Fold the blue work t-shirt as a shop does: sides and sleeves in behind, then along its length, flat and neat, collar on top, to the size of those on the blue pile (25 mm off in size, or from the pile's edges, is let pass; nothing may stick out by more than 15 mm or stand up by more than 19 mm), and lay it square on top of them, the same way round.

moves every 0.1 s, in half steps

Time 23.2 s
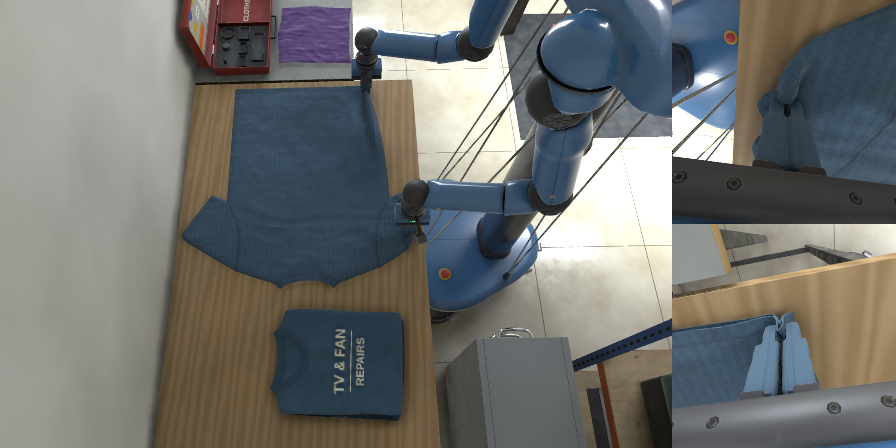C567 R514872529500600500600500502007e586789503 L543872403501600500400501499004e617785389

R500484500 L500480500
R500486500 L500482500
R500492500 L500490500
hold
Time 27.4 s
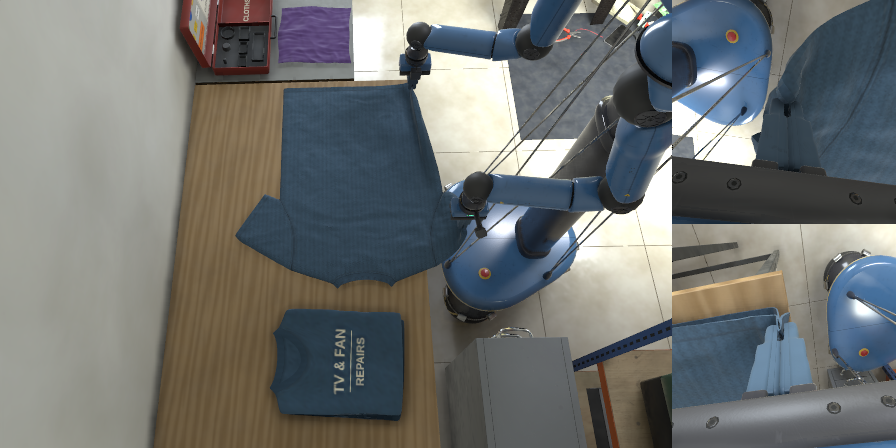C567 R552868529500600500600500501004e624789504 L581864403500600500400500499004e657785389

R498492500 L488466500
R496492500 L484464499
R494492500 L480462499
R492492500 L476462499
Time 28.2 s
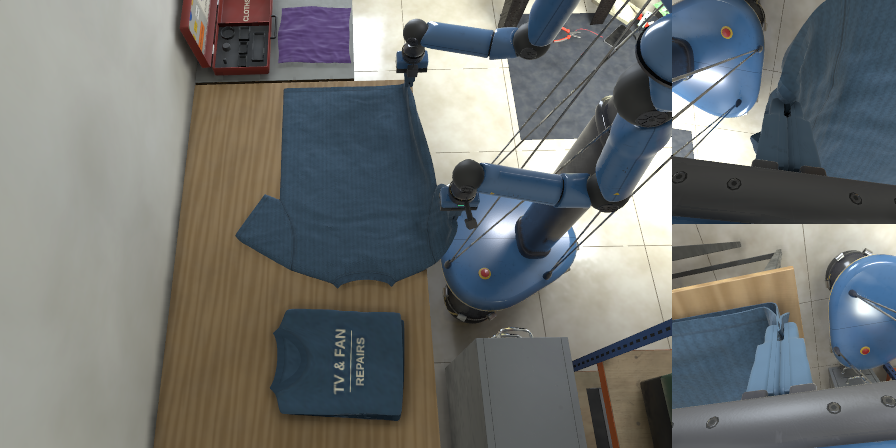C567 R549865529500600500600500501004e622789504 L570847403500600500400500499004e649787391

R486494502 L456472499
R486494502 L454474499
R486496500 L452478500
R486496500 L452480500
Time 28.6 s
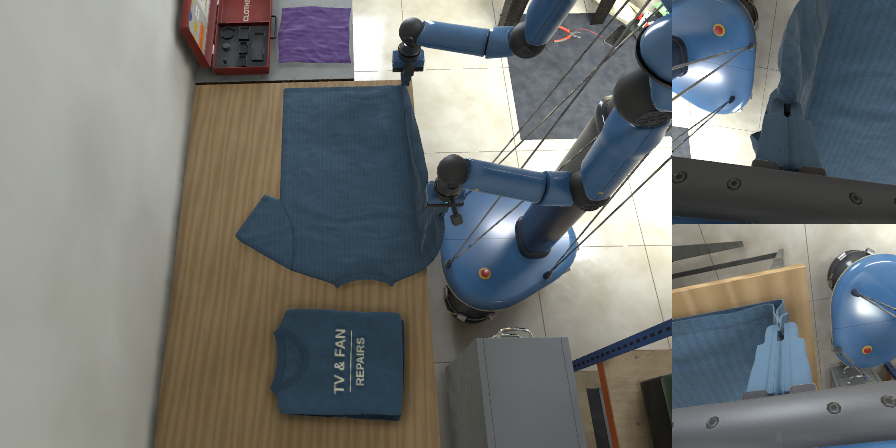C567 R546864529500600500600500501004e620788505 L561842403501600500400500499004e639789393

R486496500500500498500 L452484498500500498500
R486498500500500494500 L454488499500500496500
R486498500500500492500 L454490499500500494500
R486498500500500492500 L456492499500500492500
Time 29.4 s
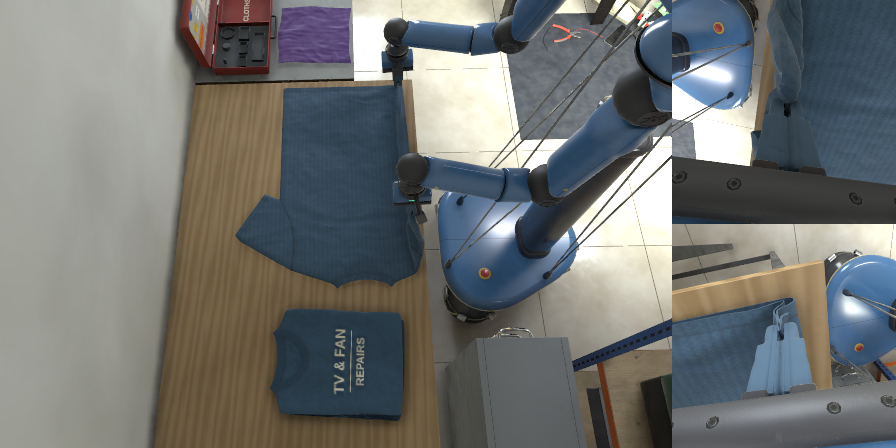C567 R540863529509600500600491501004e609786508 L542838403510600500400510499004e615787396

hold
hold
hold
R500500500
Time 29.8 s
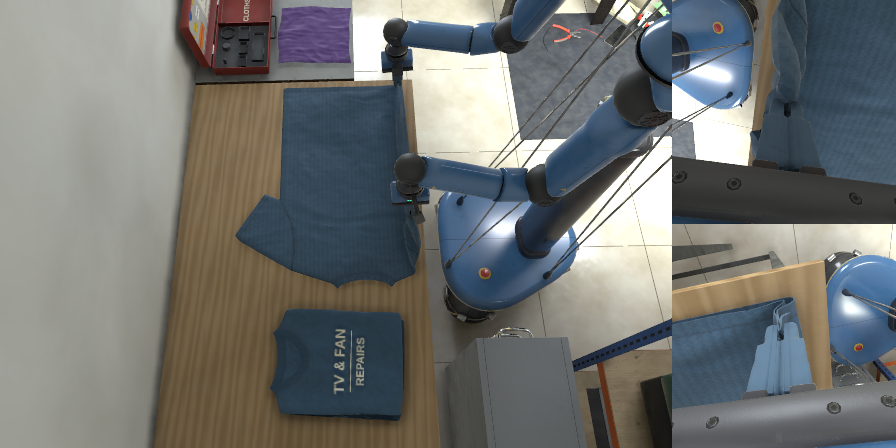C567 R540863529509600500600491501004e609786508 L541838403509600500400509498004e615787396

hold
hold
hold
hold
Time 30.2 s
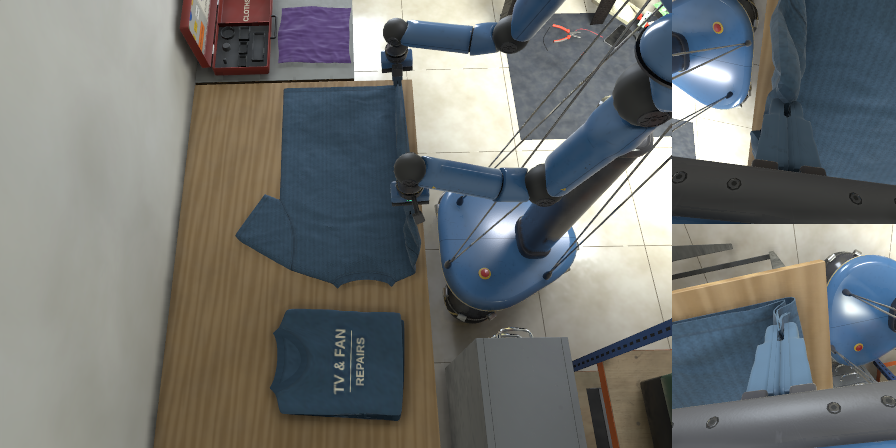C567 R540863529509600500600491501004e609786508 L541838403509600500400509498004e615787396

hold
hold
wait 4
R502500500 L502500500
R504500500 L506500500 B501500500
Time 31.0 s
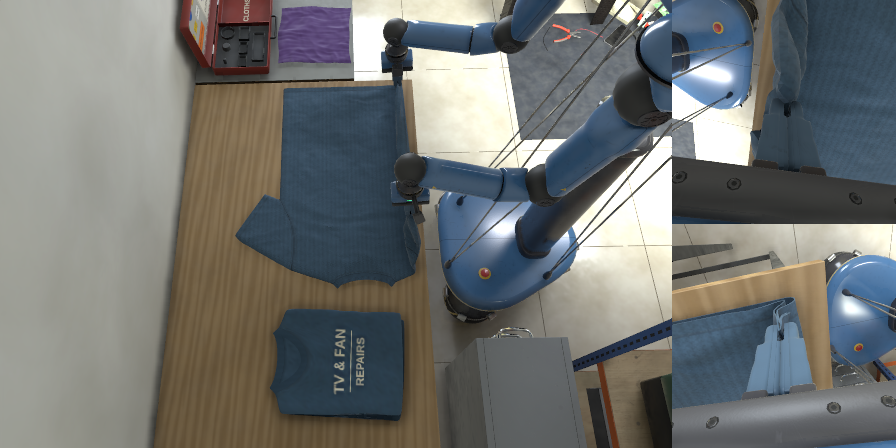C567 R540863529509600500600491501004e609786508 L541838403509600500400509498004e615787396

R508500500 L508498500 B503500500
R512500500 L510498498 B505500500
R514500500 L514500498 B507500500
R514500500500500498500 L516502501 B508500500
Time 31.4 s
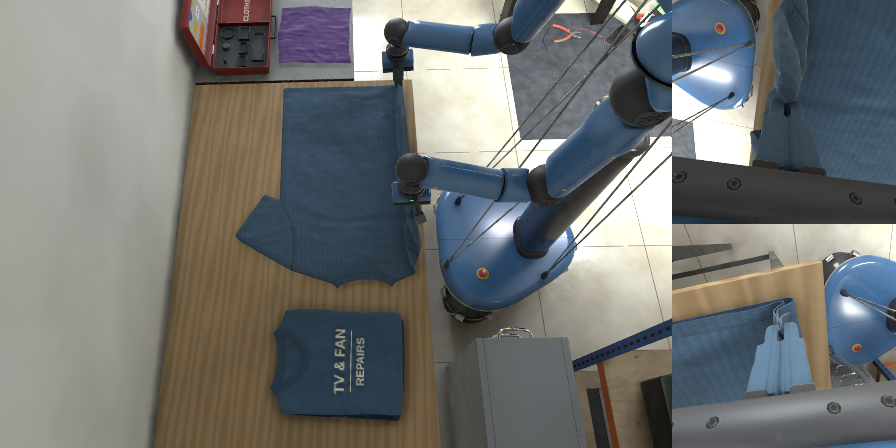C567 R540863529509600500600491501004e610787507 L542838403509600500400509498004e615788395

R516500501 L518500501 B509500500
R522500499 L520500501 B510500500
R526500499 L524500501 B512500499
R526498501 L526500499 B513500499
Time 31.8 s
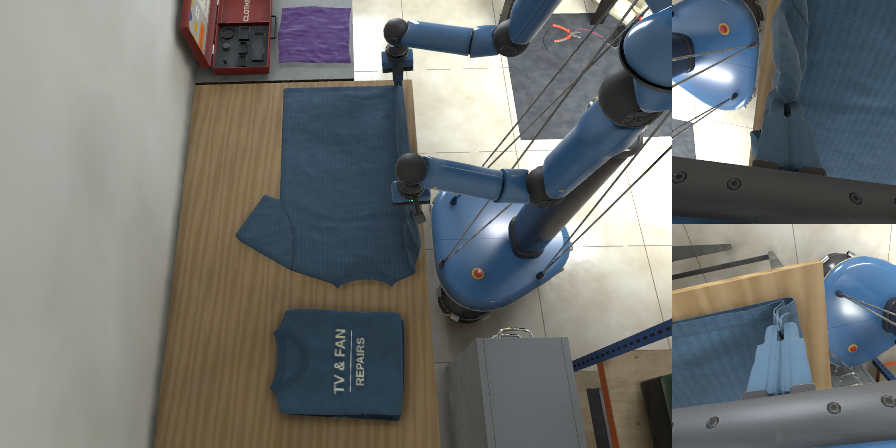C567 R540863529510600500600490501004e609788506 L542838403509600500400509499004e615788395

R528500501 L528500499 B513500500
R528500501 L530500501 B514500500
R530500499 L532500501 B515500500
R532500499 L532500501 B516500500
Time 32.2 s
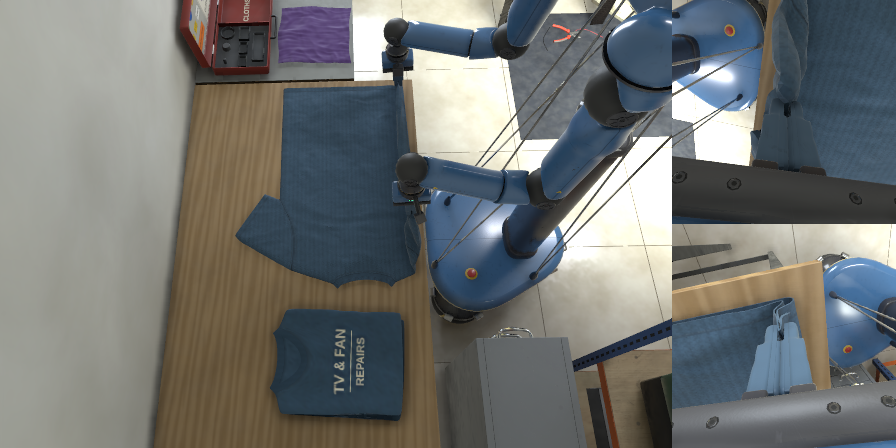C567 R540863529510600500600490501004e609788504 L542838403509600500400509499004e615789394

R534500501 L532500499500500498500 B516500500
R532500501 L532498499 B516500499
R532500499 L534500501 B516500499
R534500499 L536500501 B516500500
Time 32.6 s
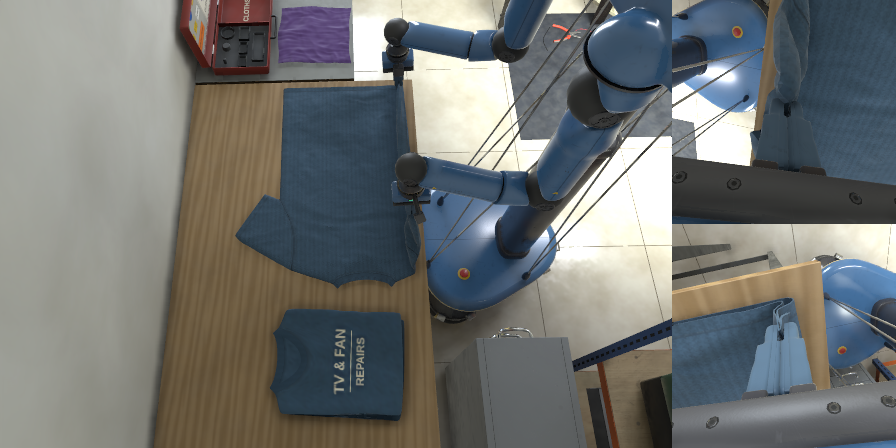C567 R541863529510600500600490501004e608789502 L542838403510600500400510499004e615789393

R534500501 L534498499 B516500500
R532500501 L532500499 B516500500
R530498501 L530500501 B515500500
R530500501 L530500501 B514500500
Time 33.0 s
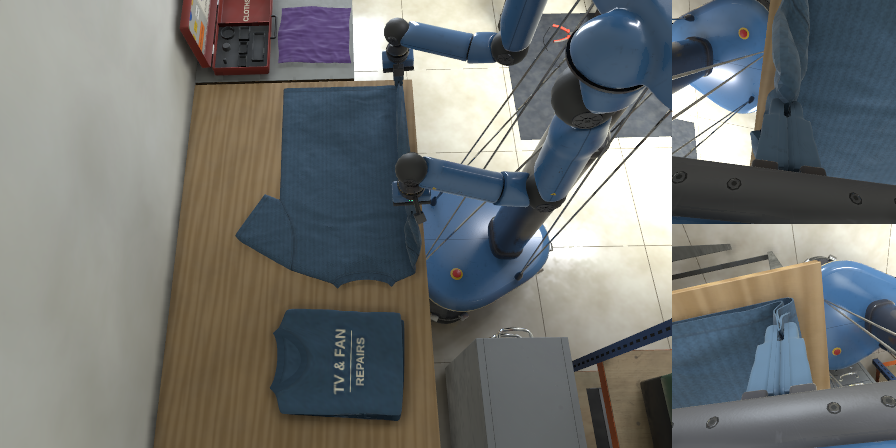C567 R541863529510600500600490501004e608789500 L542838403510600500400510499004e615788392

R530500501 L530500499 B514500500
R528500501 L528500499 B513500500
R524500499 L524498501 B512500499
R522500499 L522500501 B511500499
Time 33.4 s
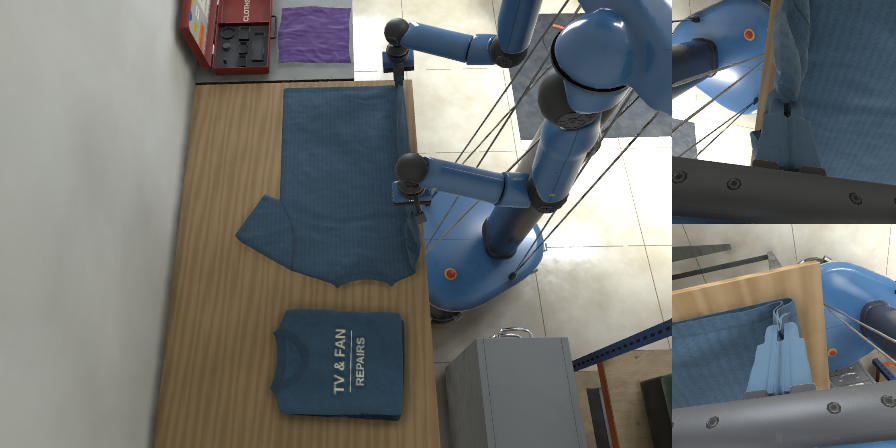C567 R541863529510600500600490501004e607788497 L542838403510600500400510499004e615787391

R520498501 L520500501 B510500500
R518498500 L518498500 B508500500
R516500500 L516498500 B507500500
R512500500 L512500498 B506500500
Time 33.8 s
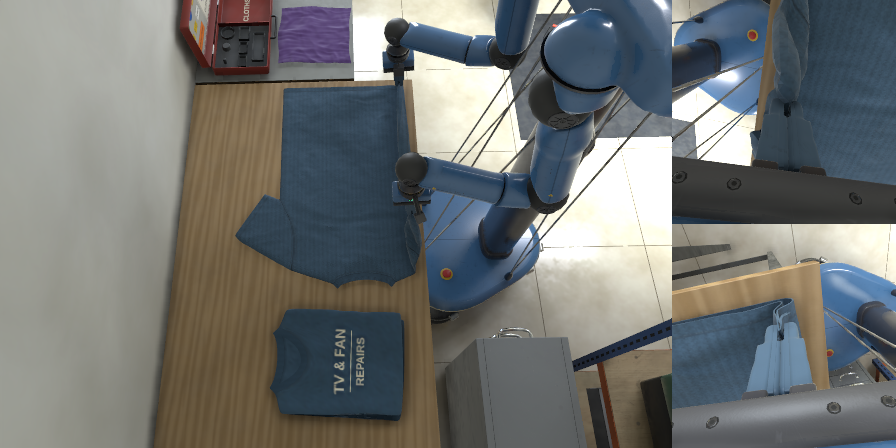C567 R541863529510600500600490501004e606788495 L542838403510600500400510499004e615786390

R508500500 L510500498 B504500500
R506500500 L506500500 B502500500
hold
L502498500
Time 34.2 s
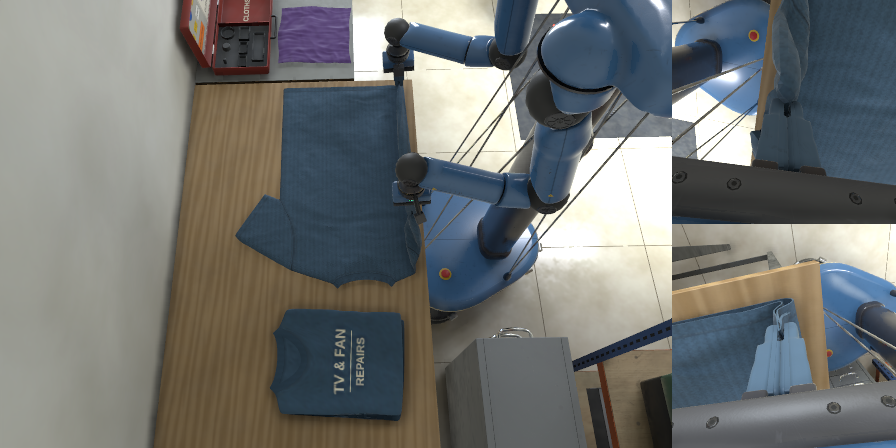C567 R541863529510600500600490501004e606788495 L542838403510600500401510499004e615786390

hold
hold
hold
hold
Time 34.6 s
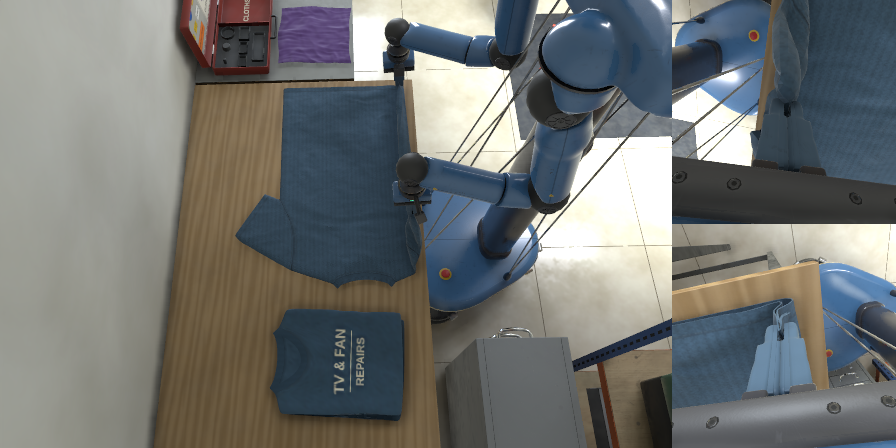C567 R541863529510600500600490501004e606788495 L542838403510600500401510499004e615786390

R492498500500500498500 L484498500
R484496500500500496500 L470498499500500498500
R484498500500500494500 L464500499500500496500
R488502500498500492500 L462504499500500494500
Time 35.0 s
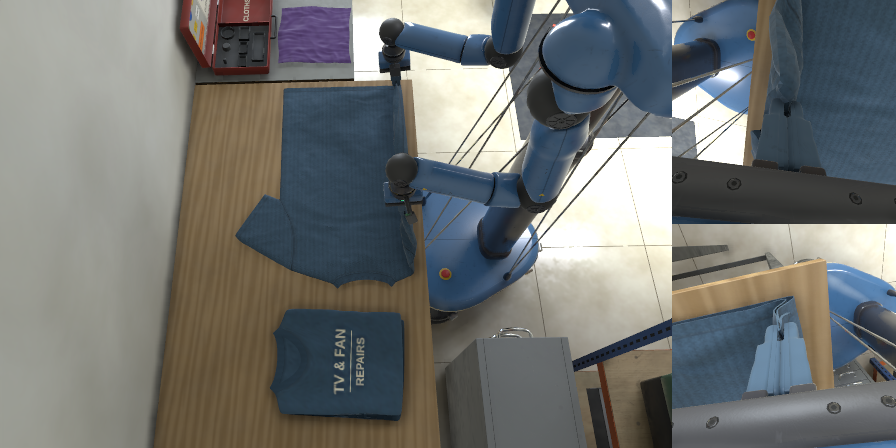C567 R538863529513599500599487501004e603788497 L536838403512599500401512499004e609787391

R488502500498500492500 L462506501500500494500
R486500500500500492500 L460506501500500496500
R486502500500500492500 L458508499500500496500
R488502500500500490500 L456512499500500494500
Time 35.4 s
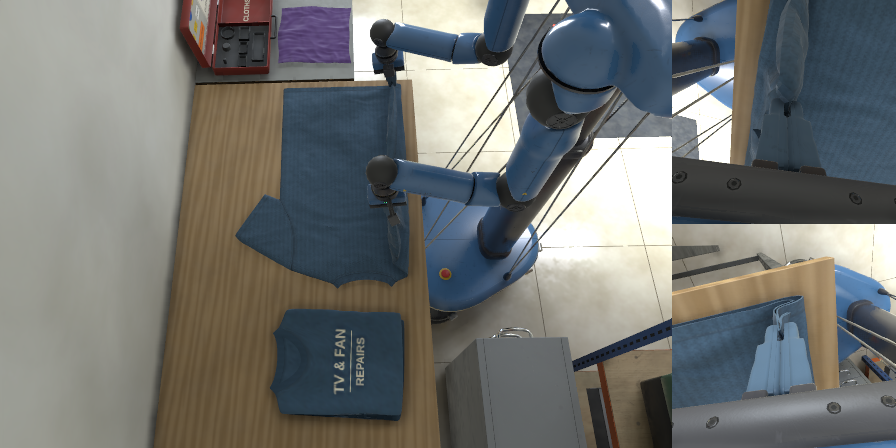C567 R535864529519598500598481501004e597789499 L527840403516599501401516499004e598789393

R486504500500500490500 L456516499500500494500
R486506500500500490500 L456518499500502494500
R486506500500500490500 L456522499500502494500
R486504500500500490500 L456524501500500494500
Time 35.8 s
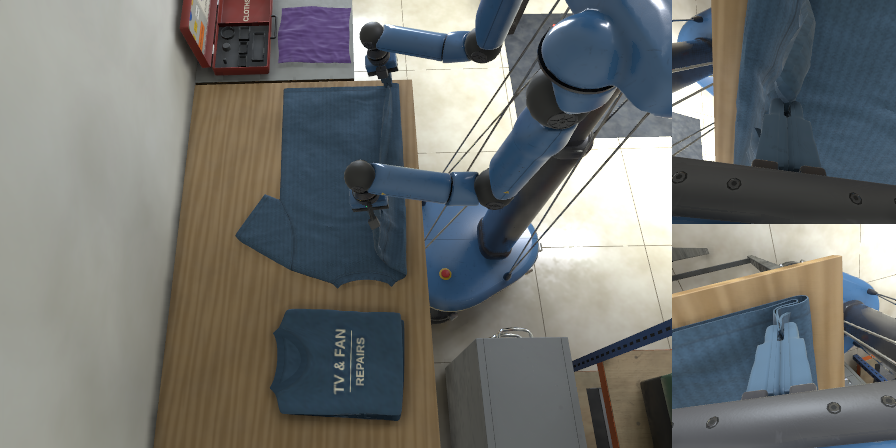C567 R532865529527596500596473501004e590789502 L517845403521598501402521499004e586789394

R488506500500500488500 L458528501500500494500
R488506500500500488500 L462530499498500492500
R488508502500500490500 L466532499498500492500
R490508502500500490500 L468532499500500494500
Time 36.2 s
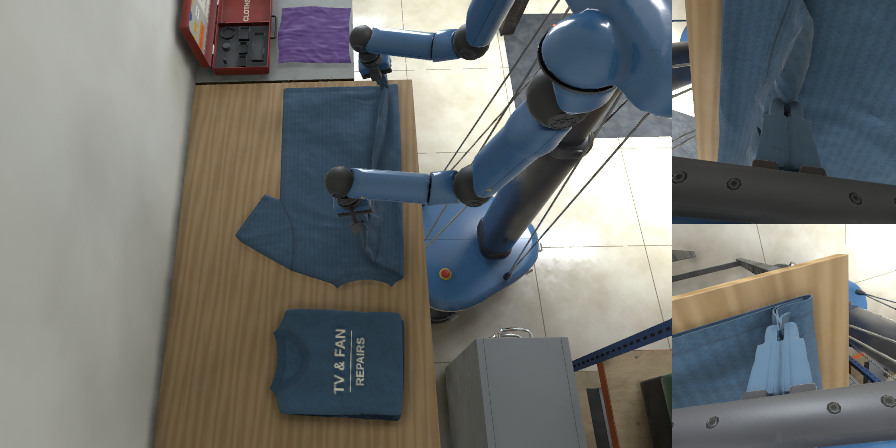C567 R529867529535594501594465501004e583788505 L509852403527596500404527499004e573787395

R490508500500500490500 L472534499500500494500
R492506500500500490500 L476534499500500494500
R494506500498500490500 L480534499500500494500
R496508500498500490500 L484534500500500494500
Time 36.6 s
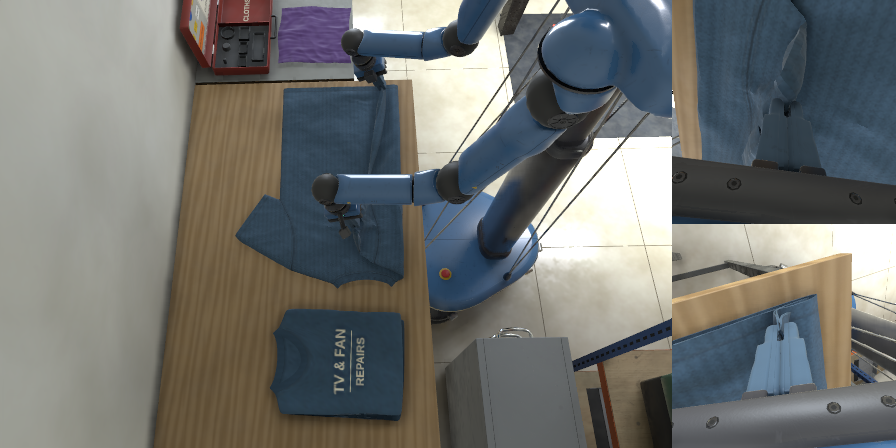C567 R528868529542591500591458501004e576787507 L504860402532595500405532499004e563784396

R496508500500500490500 L486534500500500496500
R496506500500500492500 L490532500500500496500
R498506500500500494500 L494530500500500496500
R500506500500500492500 L496528500500500496500
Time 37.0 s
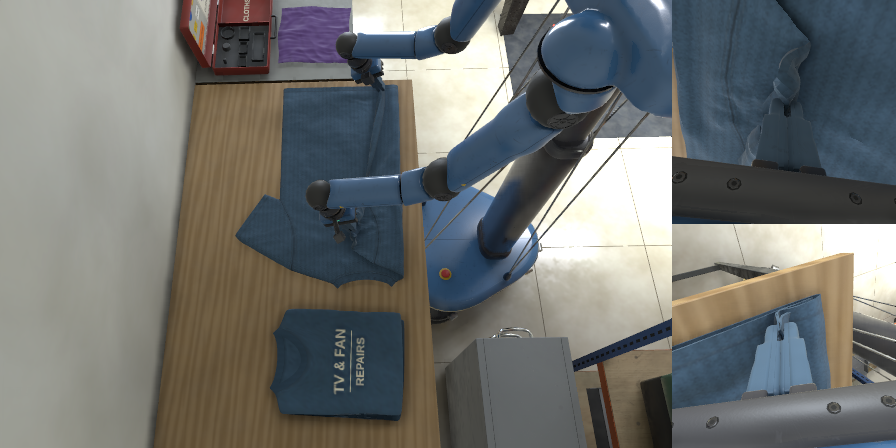C567 R527870529547588500588453501004e570786508 L502867402535594500406535499004e555781397

R500504500 L496524500500500496500
R500504500500500494500 L498520500500500496500
L500510500
L500502500
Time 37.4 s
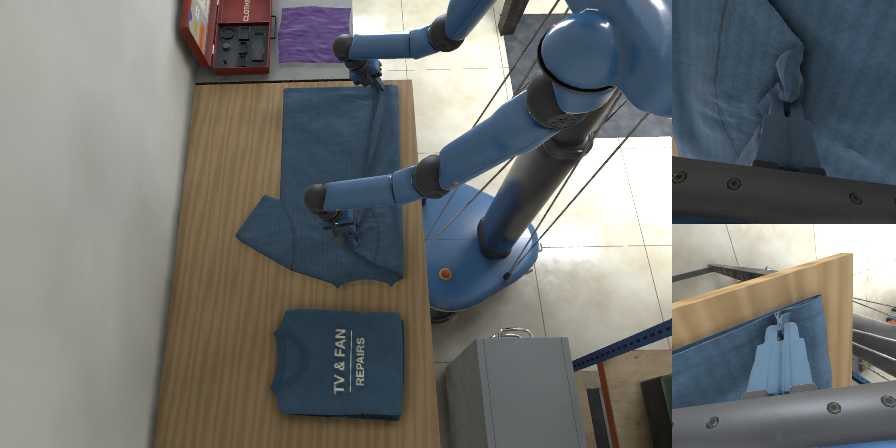C567 R527871529550586500586450501004e566785509 L501871402538593500407538499004e549778397

hold
hold
hold
hold
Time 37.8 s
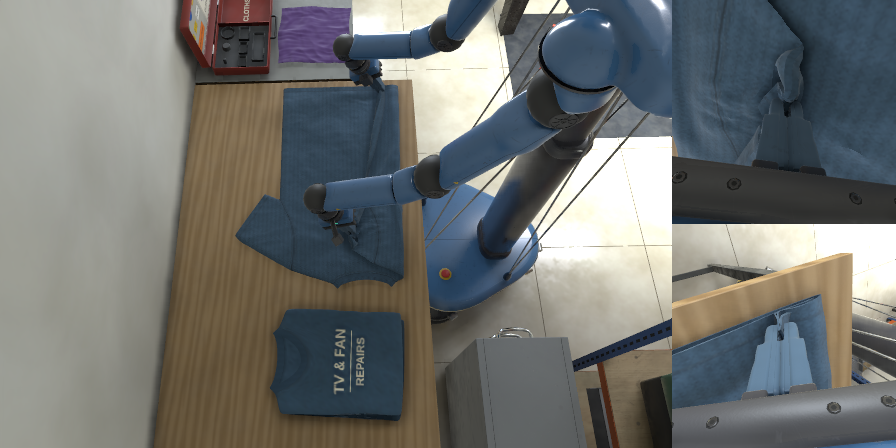C567 R527871529550587500587450501004e567785509 L501870402537593500407537499004e549778397

L506488500
L512478500
L518470500500500502500
L522464501
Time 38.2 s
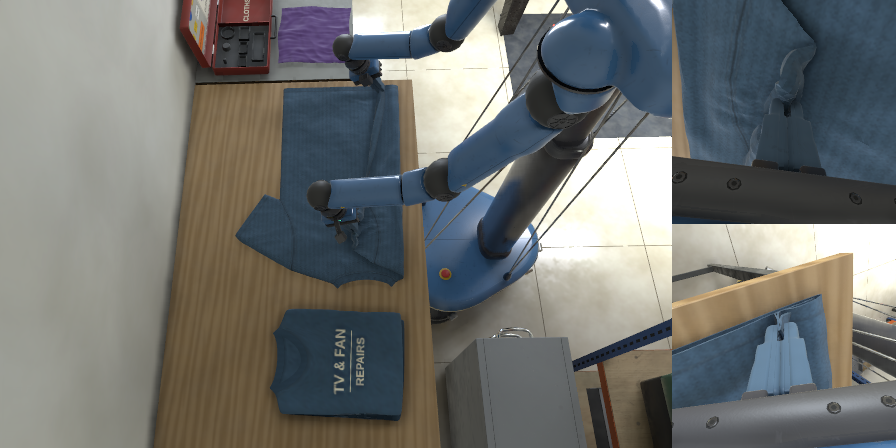C567 R527871529550586500586450501004e567785509 L504865402536593500407536499004e556781397

L528462501500500502500
L532460501
L536460501500500502500
L538460501500500504500
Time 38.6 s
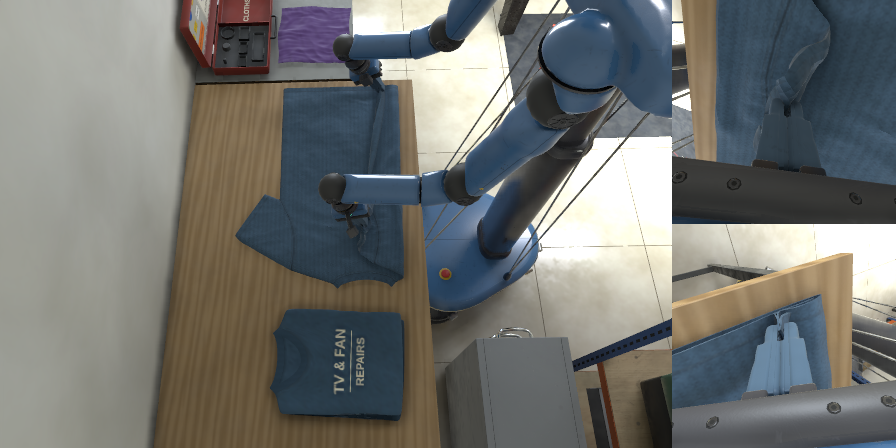C567 R527871529550587500587450501004e567785509 L510857403534594500406534499004e568785396

L544462501500500504500
L548462499500500506500
L550466499500500506500
L550470501500500506500
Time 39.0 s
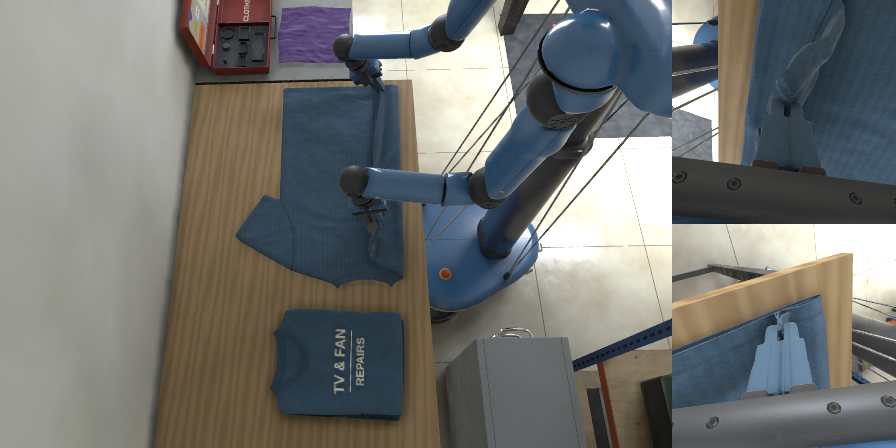C567 R527871529550587500586450501004e566785509 L521848403528596500404528499004e582788395

L548478501500500506500
L548484499500500506500
L544488499500500506500
L540492501500500506500
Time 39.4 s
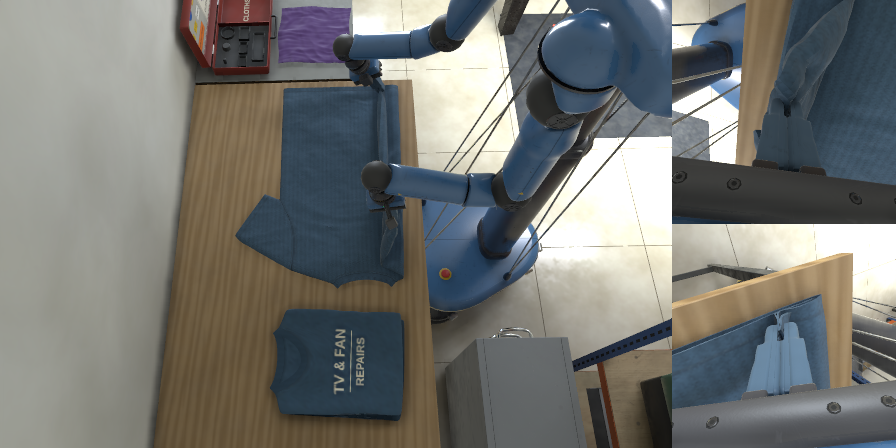C567 R527871529550587500587450501004e567785509 L530845403524597500403524499004e596789393

L534496501500500504500
L528498501500500504500
L516498500
hold
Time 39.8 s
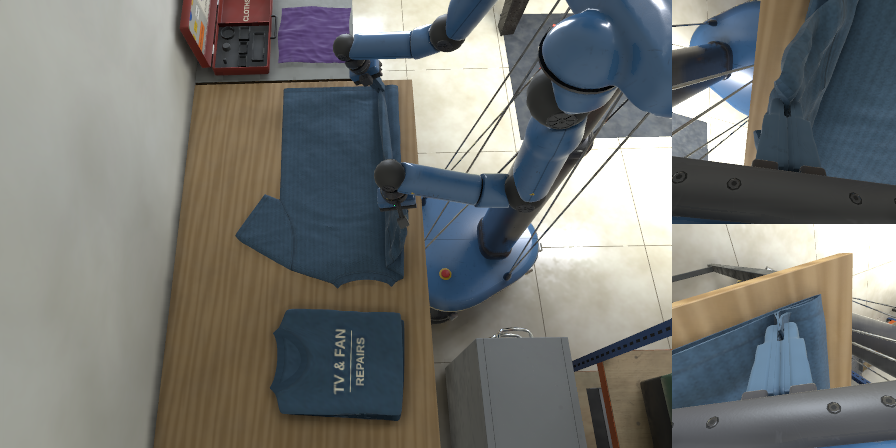C567 R527871529550587500587450501004e567785509 L536844403521598500402521499004e603788392

hold
hold
hold
hold
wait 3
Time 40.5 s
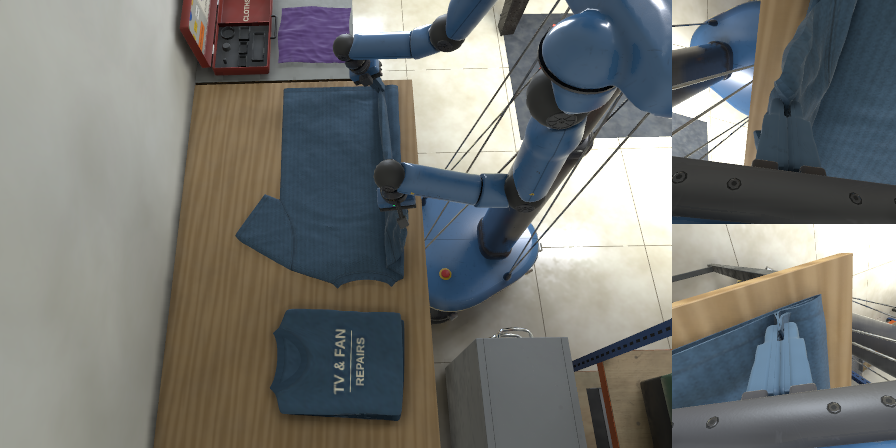C567 R527871529550587500587450501004e567785509 L536844403521598500402521499004e603788392

hold
L502490500502500502500
L508480500502500504500
L512474498500500506500
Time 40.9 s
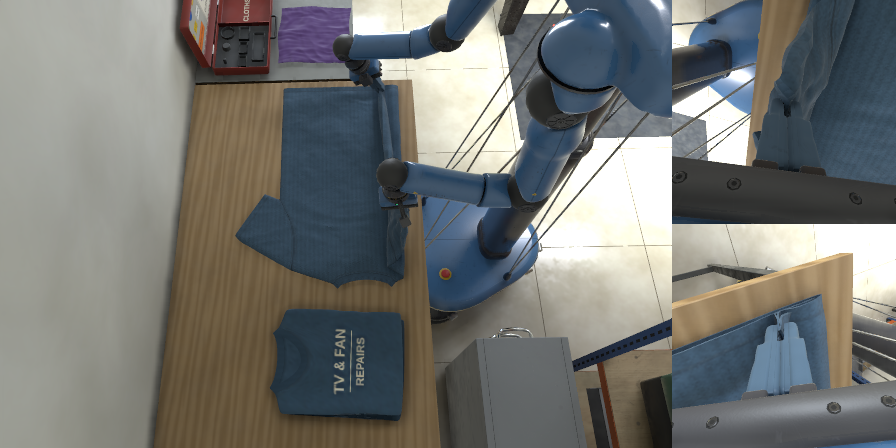C567 R527871529550586500586450501004e567785509 L537842403519598501402519499004e605788392

L514472498500500506500
L520476501500500506500
L524484501500502508500
L530494501500502508500
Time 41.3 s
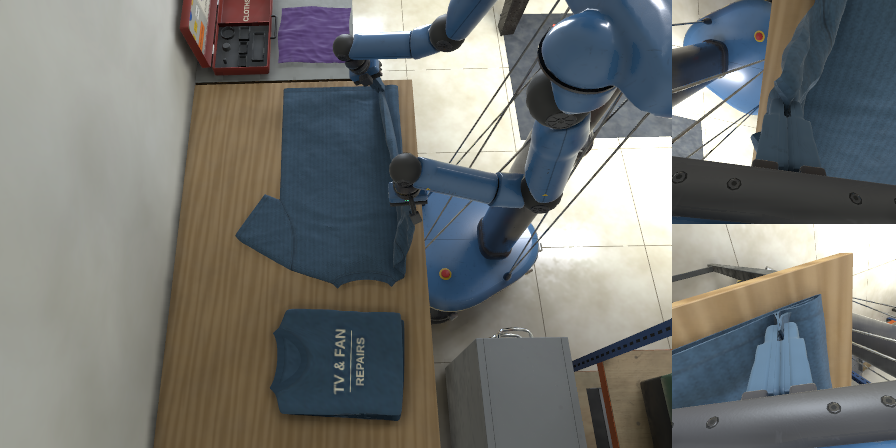C567 R527871529550586500586450501004e567785509 L542837403513599500401513499004e612787391

L536502501500500508500
L540504499500500508500
L540506499500500508500
L534512501500500506500
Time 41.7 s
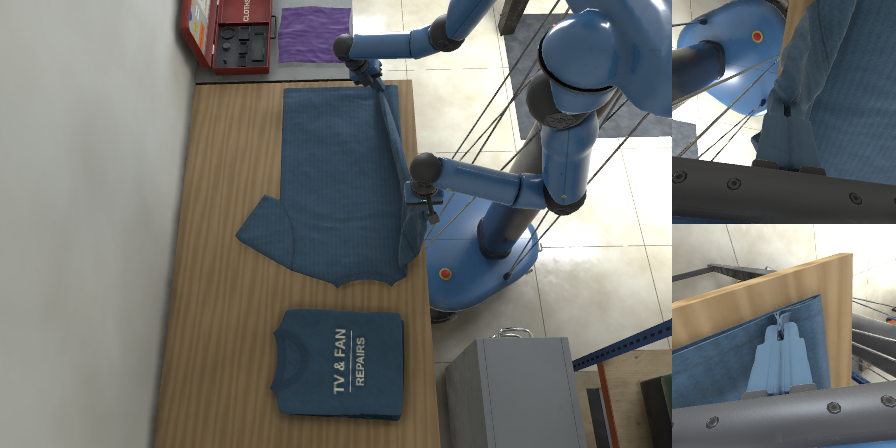C567 R527871529550587500587450501004e567785509 L550838403508600500400508499004e623783388

L528516501500500506500
L522522501
L516524500500500504500
L512524500
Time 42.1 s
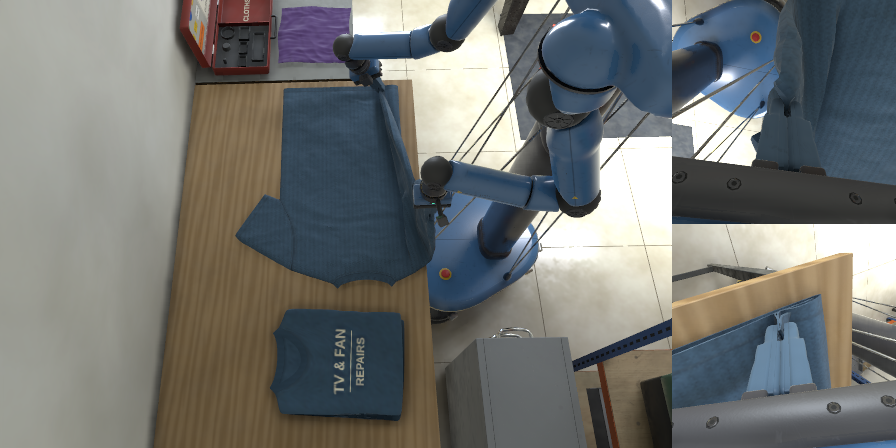C567 R527871529550587500587450501004e567785509 L555843403505600500400505499004e630781385

L510520500500500504500
L506510500
L502502500
hold
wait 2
